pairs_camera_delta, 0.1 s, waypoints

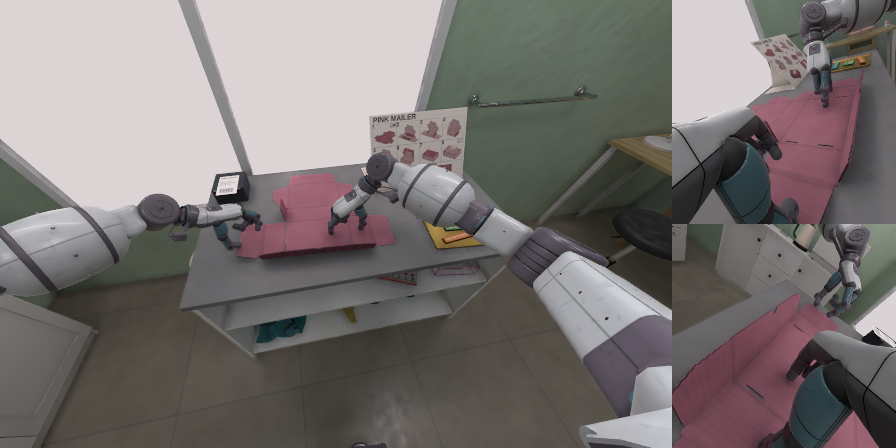R 36 17 805, 0 66 75, -96 20 -18, 60, tips 25 2 153, 20 111 154, 8 54 92. L -290 42 743, 31 64 70, -65 68 -33, 38, tips 21 -18 143, 22 -98 145, 8 -54 93. Base. Head -8 49. Camera 636, 0 -66 -75

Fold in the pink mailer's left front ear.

R: position x=+1 y=+14 z=+17 rotation rx=-0.1 ry=+0.3 rz=+0.1 grip=-15 thumb thumb_x=-3 thumb_y=+4 thumb_z=+0 index index_x=+2 index_y=-2 index_z=+1 middle middle_x=+0 middle_y=+0 middle_z=+0 | L: position x=+3 y=+7 z=-3 rotation rx=-2.4 ry=-2.2 rz=-4.0 grip=-1 thumb thumb_x=+1 thumb_y=+0 thumb_z=+1 index index_x=+0 index_y=+0 index_z=+0 middle middle_x=+0 middle_y=+0 middle_z=+0 | base forward=+0 left=+0 turn_left=+0.0
